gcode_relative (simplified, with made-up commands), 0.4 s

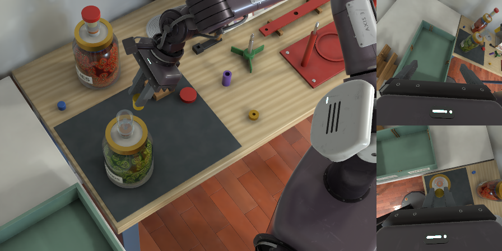R 514 -14 313, 22 42 -88, 89 -46 0, 23. L 262 418 353, 63 -27 -73, -13 -96 25, 110. Base. Camera 42 554 1433, 26 -44 -86, -82 -57 4

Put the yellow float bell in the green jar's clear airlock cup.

T1 G91 G1 X4.2 Y7.2 Z-1.3 A0.0 B0.0 C0.0 S20.1
